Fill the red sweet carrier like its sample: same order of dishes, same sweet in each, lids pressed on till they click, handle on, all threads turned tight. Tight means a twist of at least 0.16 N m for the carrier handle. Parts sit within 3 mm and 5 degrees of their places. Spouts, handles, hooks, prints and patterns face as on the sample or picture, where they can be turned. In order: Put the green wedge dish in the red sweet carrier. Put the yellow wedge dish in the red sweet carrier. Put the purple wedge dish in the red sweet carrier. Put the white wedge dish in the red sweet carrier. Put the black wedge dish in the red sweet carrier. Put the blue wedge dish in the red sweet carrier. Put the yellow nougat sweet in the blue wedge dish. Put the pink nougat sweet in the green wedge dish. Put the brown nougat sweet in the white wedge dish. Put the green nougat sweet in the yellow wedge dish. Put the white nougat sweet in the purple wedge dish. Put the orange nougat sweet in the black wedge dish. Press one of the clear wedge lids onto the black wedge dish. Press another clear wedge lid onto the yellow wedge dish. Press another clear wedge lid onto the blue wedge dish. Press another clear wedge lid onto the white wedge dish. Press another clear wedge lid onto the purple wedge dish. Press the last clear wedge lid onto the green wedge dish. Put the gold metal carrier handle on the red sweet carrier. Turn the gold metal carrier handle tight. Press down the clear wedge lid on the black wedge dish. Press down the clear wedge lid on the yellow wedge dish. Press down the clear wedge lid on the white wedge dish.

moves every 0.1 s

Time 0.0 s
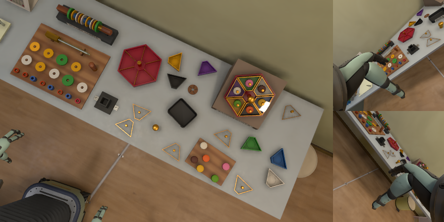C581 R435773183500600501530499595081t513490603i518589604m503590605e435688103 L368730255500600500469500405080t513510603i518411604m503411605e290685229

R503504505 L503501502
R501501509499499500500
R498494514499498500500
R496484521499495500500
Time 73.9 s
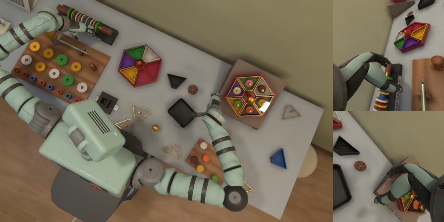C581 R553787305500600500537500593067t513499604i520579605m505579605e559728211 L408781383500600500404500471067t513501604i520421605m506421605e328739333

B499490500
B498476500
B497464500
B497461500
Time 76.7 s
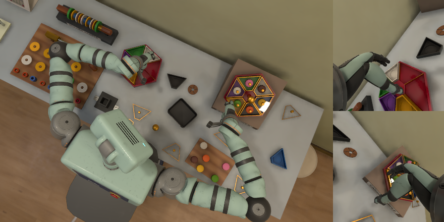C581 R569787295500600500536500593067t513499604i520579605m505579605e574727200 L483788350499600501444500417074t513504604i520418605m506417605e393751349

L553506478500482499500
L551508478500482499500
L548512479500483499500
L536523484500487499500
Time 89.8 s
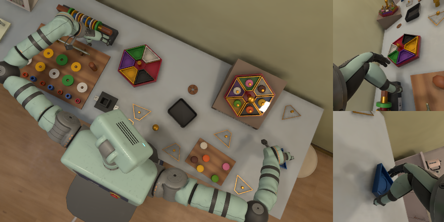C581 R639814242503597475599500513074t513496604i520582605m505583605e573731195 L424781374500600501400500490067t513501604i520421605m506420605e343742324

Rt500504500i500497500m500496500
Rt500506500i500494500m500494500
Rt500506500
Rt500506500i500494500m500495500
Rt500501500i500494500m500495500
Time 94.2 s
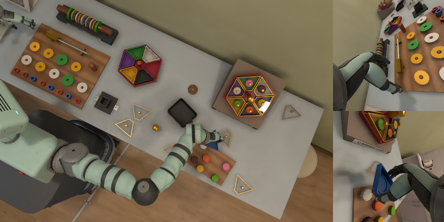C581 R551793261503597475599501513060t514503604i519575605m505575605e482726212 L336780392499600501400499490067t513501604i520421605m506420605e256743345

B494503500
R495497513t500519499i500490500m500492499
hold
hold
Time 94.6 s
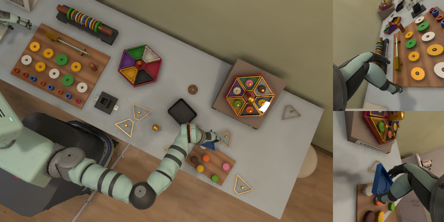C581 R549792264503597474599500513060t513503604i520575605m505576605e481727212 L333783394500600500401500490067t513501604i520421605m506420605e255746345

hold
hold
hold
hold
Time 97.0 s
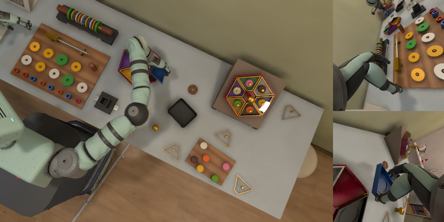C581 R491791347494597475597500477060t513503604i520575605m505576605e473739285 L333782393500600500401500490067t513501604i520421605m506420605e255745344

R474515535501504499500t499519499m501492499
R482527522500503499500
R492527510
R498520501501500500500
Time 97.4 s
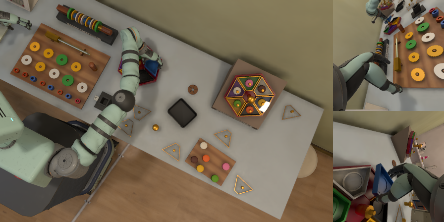C581 R485802357493597475596500473060t511503604i520575605m506576605e460747298 L333782393500600500401500490067t513501604i520421605m506420605e255745344

R500510497
Rt502519499
hold
hold
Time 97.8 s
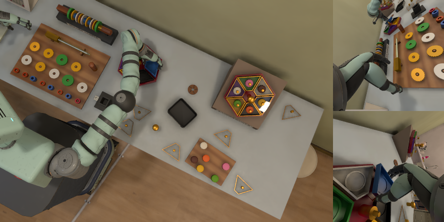C581 R485804357494597476596500474060t512503604i520575605m506576605e460749298 L333782393500600500401500490067t513501604i520421605m506420605e255745344

hold
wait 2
Rt503519499i498490500
R501497496
hold
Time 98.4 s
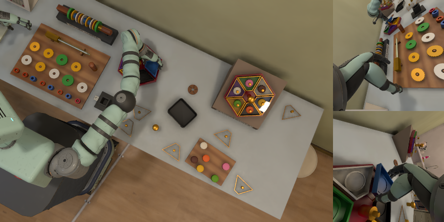C581 R485803356494597476596500474060t513503604i520575605m506576605e460749298 L333782393500600500401500490067t513501604i520421605m506420605e255745344

hold
hold
R499502496
R498506495
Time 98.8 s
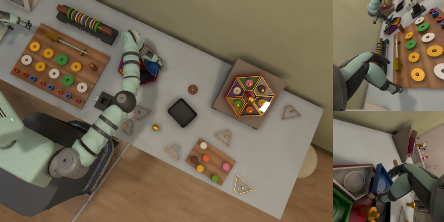C581 R485804356494597476596500474060t514503604i519575605m506576605e461749298 L333782393500600500401500490067t513501604i520421605m506420605e255745344

R499508496
R499509497
R499509497
R500507498
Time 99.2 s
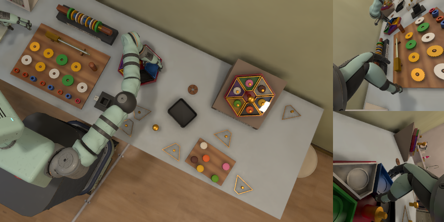C581 R484809356494597475596500474060t514503604i519575605m506576605e460751297 L333782393500600500401500490067t513501604i520421605m506420605e255745344

R500503498
hold
hold
hold
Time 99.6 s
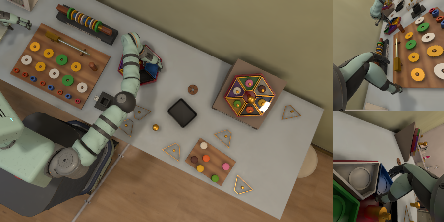C581 R484810356494597476596500474060t513503604i519575605m506575605e460752298 L333782393500600500401500490067t513501604i520421605m506420605e255745344

hold
Rt501515500i500493500m499494500
Rt500505500i500498500m500498500
Rt500499500i500501500m500501500
Rt500499500
Rt500499500i499502500m500502500
Rt500499500i500503500m500503500
Rt500498500i500503500
hold
R500497497
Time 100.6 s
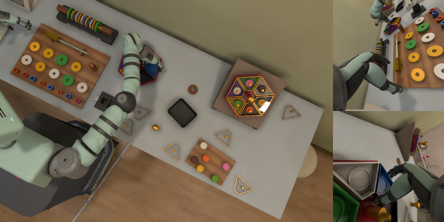C581 R485810356494597476596500474068t513498604i519579605m506579605e460752298 L333782393500600500401500490067t513501604i520421605m506420605e255745344

R500491497t500501500
R500482497
R501468496
R502459491501499500500
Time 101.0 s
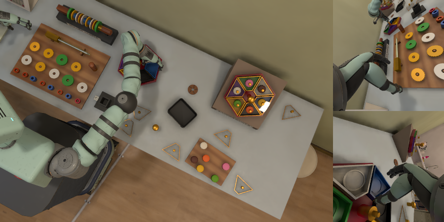C581 R485802355494597476596500474068t513499604i519579605m506579605e462748297 L333782393500600500401500490067t513501604i520421605m506420605e255745344

R510463475502497500500
R520473459502495500500t500504500i501497500m499497500e536476459
R525486449502493500500t500510500i501491500m499491500e537480450
R526495445503492500500t500513500i500487500m500487500e534490446
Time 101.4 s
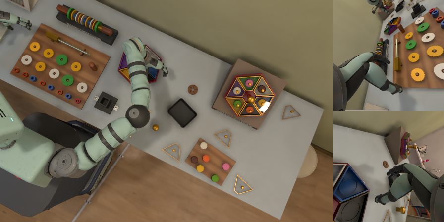C581 R492791340496598479598500481060t513503604i520576605m505576605e477736279 L333782393500600500401500490067t513501604i520421605m506420605e255745344

R527499444503492500500t500506500i500497500m500497500e529498443
R527499444502492500500t500501500i500499500m500499500e523502440
R527499444502492501500t500499500i500499500m500500501e516499441
R527500444503492501500t500507500i500495500m500496500
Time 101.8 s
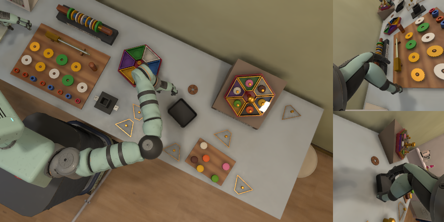C581 R503791316499599483600500494049t513509604i520570605m505570605e487735250 L333782393500600500401500490067t513501604i520421605m506420605e255745344

R526499445503492500500t500502500i500498500m500498500
R526499445502492500500t500503500i500498500m500498500
R527499445502493501500t500508499i500495499m500495499
R527499445503493501500t500502500i500499500m500499500
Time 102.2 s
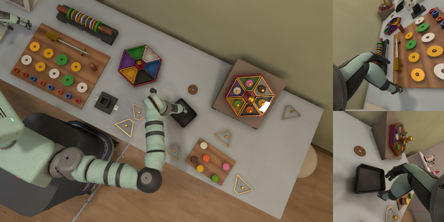C581 R515791293501599487600500506040t513514604i520566605m505567605e485730222 L333782393500600500401500490067t513501604i520421605m506420605e255745344

R527499445503492500500t500498500
R527499445503492501500m500501501
R527499446503492501500
R526499446503492501500
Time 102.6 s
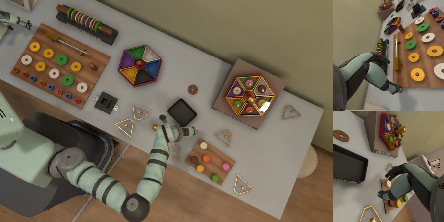C581 R526790269501600492598500519041t513513604i520566605m505566606e474721202 L333782393500600500401500490067t513501604i520421605m506420605e255745344

R526500446504491501500e479491474
R527500446504491501500
R527500446503492501500
R526503448503492501500
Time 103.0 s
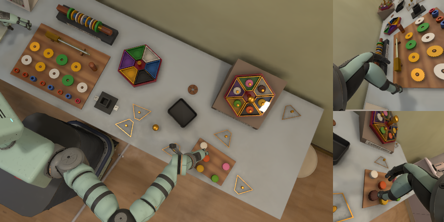C581 R537791245500600497595501531041t513512604i520566605m505566606e465717192 L333782393500600500401500490067t513501604i520421605m506420605e255745344

R522513457502493500500
R516522467501495500500
R509523481
R504518493500499500500e507508504
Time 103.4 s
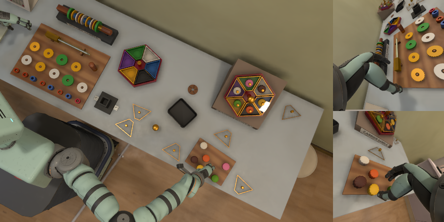C581 R544799231500600500593500538041t513512604i520566605m505566606e466720191 L333782393500600500401500490067t513501604i520421605m506420605e255745345

R501510498
hold
hold
hold
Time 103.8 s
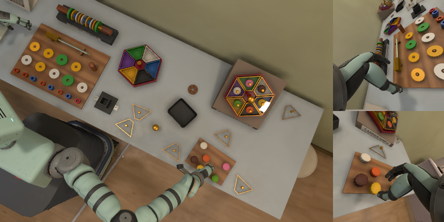C581 R544801231500600500592500538041t513512604i520566605m505566606e467722191 L333782393500600500401500490067t513501604i520421605m506420605e255745344

hold
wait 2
R501500499
R502501500
hold
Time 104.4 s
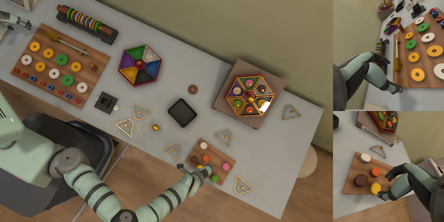C581 R545802231500600500592500538041t513512604i520566605m505566606e467722191 L333782393500600500401500490067t513501604i520421605m506420605e255745345

hold
hold
R499504498
R498510499
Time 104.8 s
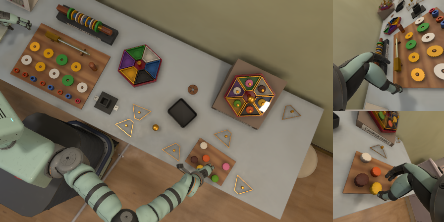C581 R544803231500600500592500538041t513512604i520566605m505566606e467722191 L333782393500600500401500490067t513501604i520421605m506420605e255745345

R499515500
R499519499
R499517499
R500512499
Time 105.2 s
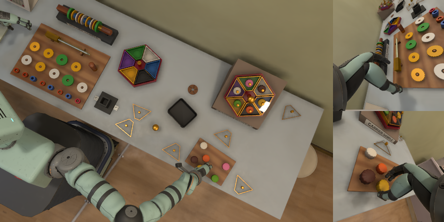C581 R543811231500600500592500538041t513512604i520566605m505566606e470723195 L333782393500600500401500490067t513501604i520421605m506420605e255745345

hold
R501501498
hold
Rt500505500i500495500m500494499
hold
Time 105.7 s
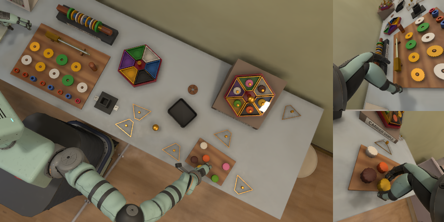C581 R543812231500600500592500538040t513513604i520565605m505565605e471723195 L333782393500600500401500490067t513501604i520421605m506420605e255745345

Rt500505500i500495500m500495500
Rt500504500i500495500m500496500
Rt500499500i500495500m500501500
Ri500495500m500501500
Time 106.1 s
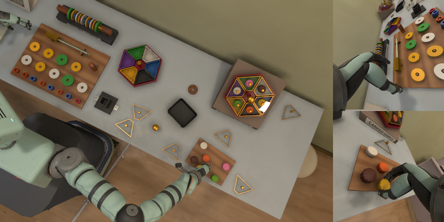C581 R543812231500600500592500538032t513515604i520559606m505561605e471723195 L333782393500600500401500490067t513501604i520421605m506420605e255745345

Rt500504500i500499500m500498500
Rt500507499m500497499
Rt500506499
Rt500505499i499498499m500497499
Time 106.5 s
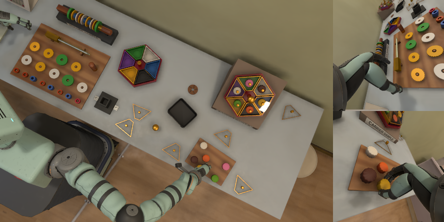C581 R543812231500600500592500538030t513517604i520559606m505560605e471723195 L333782393500600500401500490067t513501604i520421605m506420605e255745345

Ri499497499m500497500
Rt501505500
hold
R501495499t501506499m500497499
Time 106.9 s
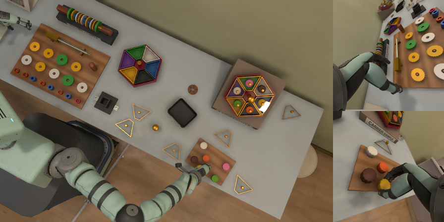C581 R543811231500600500592500538030t513517605i520559605m505560605e471723195 L333782393500600500401500490067t513501604i520421605m506420605e255745345

R501488499
R500476499500499500500
R500462500t500506499
R495459509500496500500
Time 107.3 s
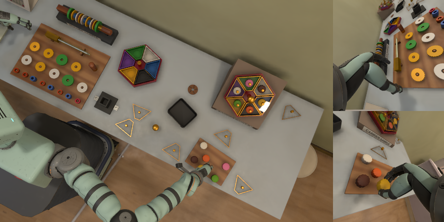C581 R543799232500600500592500539030t513517604i520559605m505560605e466721191 L333782393500600500401500490067t513501604i520421605m506420605e255745345

R487464526500491500500
R481475541500486500500t500507499i500497499m500496499e499500498
R477490549501483500500i500496499e506504504
R475498552501482501500e511504510
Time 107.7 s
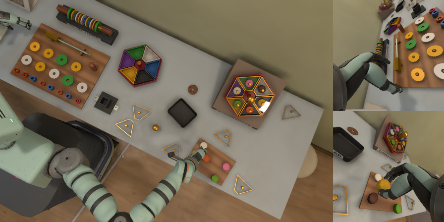C581 R534791251501600500581500559030t513517604i520559605m505559605e465720190 L333782393500600500401500490067t513501604i520421605m506420605e255745345

R474500552500482501500t500508499e514505514
R474500552500482500500
R474500553501482500500
R474499552501482501500
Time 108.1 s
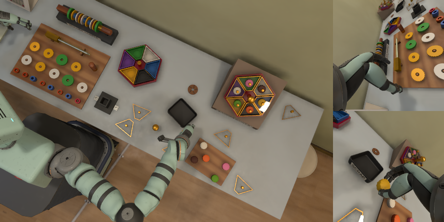C581 R523791276500600499562500579029t513517604i520559605m505559605e471722196 L333782393500600500401500490067t513501604i520421605m506420605e255745345

R474499552501481501500
R474499552501481500500
R474499552501482500500
R474499552501482500500
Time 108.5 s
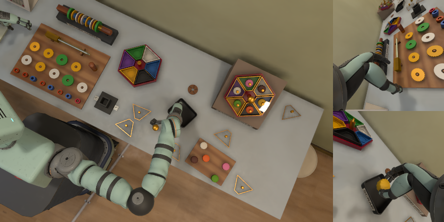C581 R511791300500600500537500593029t513517604i520559605m505559605e479725208 L333782393500600500401500490067t513501604i520421605m506420605e255745345

R474499552501482500500
R475499552501482500500
R475499552500482500500e513510550
R474499552500482500500e509508553
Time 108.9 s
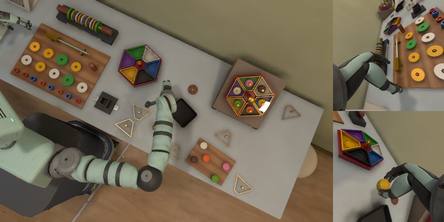C581 R500791324500600499510501600029t513517604i520559605m505559605e486730227 L333782393500600500401500490067t513501604i520421605m506420605e255745344

R474498552501482500500
R474499552501482500500
R474500552501483500500
R477507546501485500500
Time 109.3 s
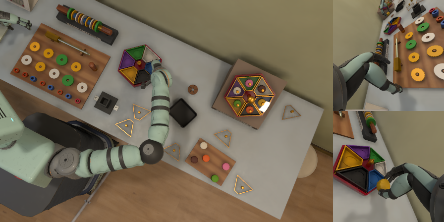C581 R489791347500600499483501599029t513517604i520559605m505559605e487735250 L333782393500600500401500490067t513501604i520421605m506420605e255745344

R482520534501488500500
R489526520501492500500
R496522508
R500514500
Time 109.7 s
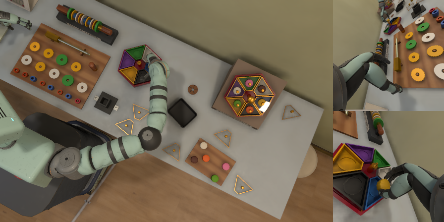C581 R485801356500600500473500596029t513517604i520559605m505559605e485743262 L333782393500600500401500490067t513501604i520421605m506420605e255745344

hold
hold
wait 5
R500498498
hold
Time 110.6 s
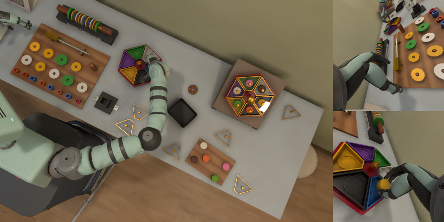C581 R485802355500600500474500596029t513517604i520559605m505559605e485743262 L333782393500600500401500490067t513501604i520421605m506420605e255745344

hold
R499502498
R499507498
R499510498
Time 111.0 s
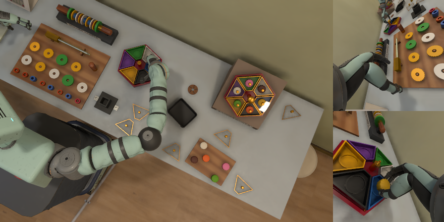C581 R484804355500600500474500596029t513517604i520559605m505559605e485744262 L333782393500600500401500490067t513501604i520421605m506420605e255745344

R499510499
R500509499
R500507498
R500503498
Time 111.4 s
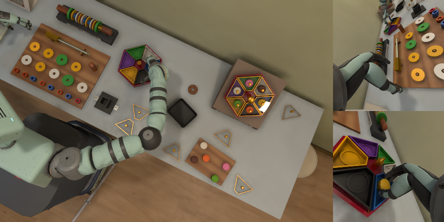C581 R484808355500600500474500596029t513517605i520559605m505559605e485746262 L333782393500600500401500490067t513501604i520421605m506420605e255745344

hold
hold
R501499499
Rt501506499i499498500m500498500
R500498499t500502500i500499500m500499500
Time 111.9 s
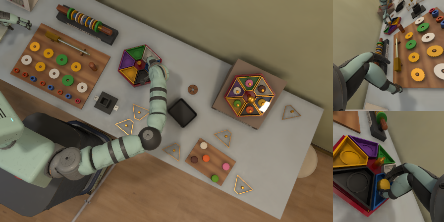C581 R484808355500600500473500596030t513517605i520559605m505559605e485747262 L333782393500600500401500490067t513501604i520421605m506420605e255745344

Rt500499500i500501500m500501500
Rt500499500i500501500m500501500
Rt500498500i500502500m500502500
Rt500498500i500502500m500503500
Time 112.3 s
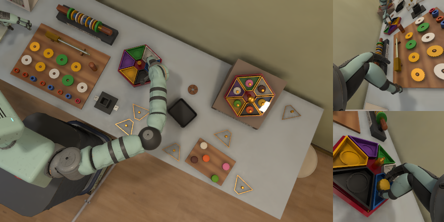C581 R484808355500600500474500596033t513515605i520560605m505560605e485746262 L333782393500600500401500490067t513501604i520421605m506420605e255745344

Ri500502500
hold
R500498498t500501500m500503500
R500492498t500501500
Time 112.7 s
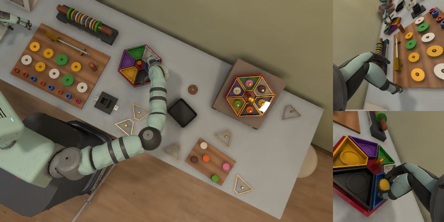C581 R484808355500600500474500596036t513514605i520562605m505562605e485746262 L333782393500600500401500490067t513501604i520421605m506420605e255745344

R501482498e499491504
R502469496500502500500i500501500e499483500
R505461491500505500500e500479493
R517466476500513500500i500501500
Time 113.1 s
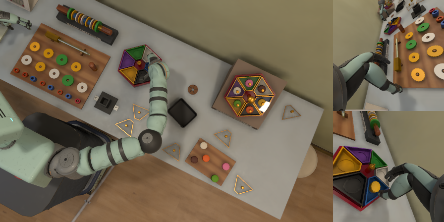C581 R486794353500600500480500598036t513515605i520563605m505564605e486739259 L333782393500600500401500490067t513501604i520421605m506420605e255744344

R528478462500521500500t500498500i500503500m500502500
R534489455500526501500i500503500
R536496452500527501500
R536499452499528500500
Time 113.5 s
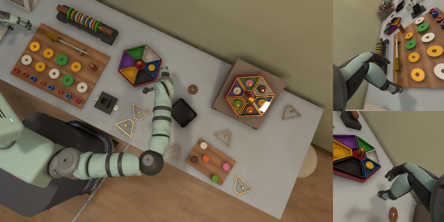C581 R501791333500600500519500598040t513513605i520565605m505566605e487731240 L333782393500600500401500490067t513501604i520421605m506420605e255745344

R536499452499528500500
R535499452500528500500
R536499451500528500500
R536499452500528500500
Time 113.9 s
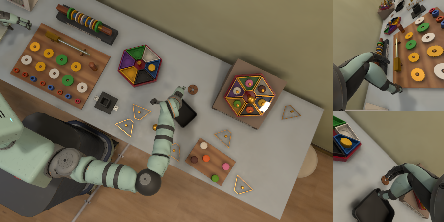C581 R517790312500600501558499581040t513513605i520566605m505566605e485728224 L333782393500600500401500490067t513501604i520421605m506420605e255745344

R536499453500527500500
R536500452499527500500
R536500452499528500500
R536499452500528500500
